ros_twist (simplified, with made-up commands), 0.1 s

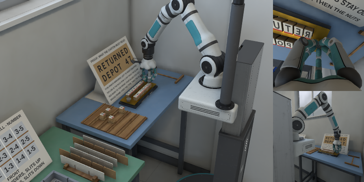R 530 -192 57, -1 0 -100, -60 -80 1, 18, tips 0 -17 146, 15 -5 146, 10 15 147, -9 14 146, -15 -5 146. Base. Camera -392 1678 1220, 41 -76 -51, -88 -47 -1

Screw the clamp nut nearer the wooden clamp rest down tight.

twist: {linear: {x: 0.000, y: 0.000, z: 0.000}, angular: {x: -0.04, y: -0.02, z: -1.98}}
gripper: {position: 0.018}
thumb: {thumb_x: 0.000, thumb_y: 0.000, thumb_z: 0.000}
index: {index_x: 0.000, index_y: 0.000, index_z: 0.000}
middle: {middle_x: 0.004, middle_y: -0.012, middle_z: -0.005}
ring: {ring_x: 0.000, ring_y: 0.000, ring_z: 0.000}
little: {little_x: 0.000, little_y: 0.000, little_z: 0.000}
cmd_vel: {linear: {x: 0.000, y: 0.000}, angular: {z: 0.00}}
